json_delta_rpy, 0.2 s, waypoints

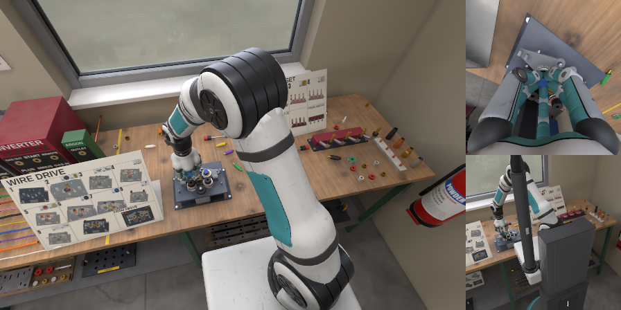R 506 228 966, 0 0 -100, -37 -93 0, 14, tips 0 -16 147, 15 -5 146, 9 12 147, -9 13 146, -15 -5 146. Base. Camera 13 171 1702, 59 -14 -80, -23 -97 0

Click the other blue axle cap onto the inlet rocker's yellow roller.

{"arm": {"position": {"x": 0.7, "y": 0.1, "z": -4.0}, "grip": 0.00, "thumb": {"thumb_x": 0.0, "thumb_y": 5.0, "thumb_z": -3.0}, "index": {"index_x": -6.0, "index_y": 1.0, "index_z": -3.0}, "middle": {"middle_x": -3.0, "middle_y": -5.0, "middle_z": -3.0}, "ring": {"ring_x": 3.0, "ring_y": -4.0, "ring_z": -2.0}, "little": {"little_x": 4.0, "little_y": 2.0, "little_z": -2.0}}, "base": {"forward": 0.1, "left": -0.1, "turn_left": 0.0}}
